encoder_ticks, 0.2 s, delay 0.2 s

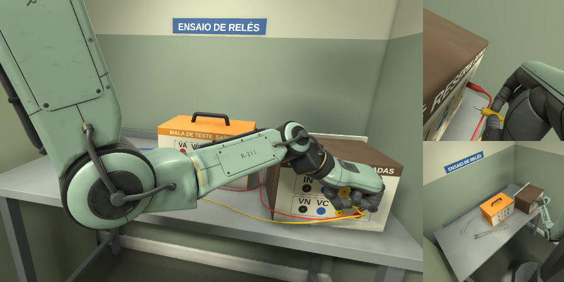R joints -10 7 89 -37 -50 59, 696 25 958, 38 -1 -92, 78 -54 33, 0, tips 23 42 128, 25 65 131, 8 55 73, -13 53 66. Torso joints 814. Base. Camera 173 -282 1271, 39 87 -31, 92 -40 4
1932,2126,3059,1625,1483,2722,0,23,42,128,25,65,131,8,55,73,-13,53,66,814,0,0,2048

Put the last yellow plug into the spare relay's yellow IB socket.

1922,2139,3042,1619,1483,2738,0,23,54,122,27,54,124,8,54,74,-13,53,67,814,0,0,2048
